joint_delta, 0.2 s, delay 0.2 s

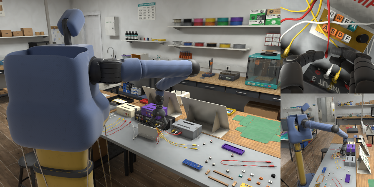R joints 87 55 -119 99 -67 2 47, 632 -440 42, -20 2 -98, 8 100 0, 14, tips 0 -19 158, 15 18 160, -15 17 160. Torso joints 904. Base. Camera -1071 -642 890, 93 19 -30, 20 -98 -1

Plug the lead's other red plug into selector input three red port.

R488499500496510492497499t500500500i500500500m500500500 B500500500
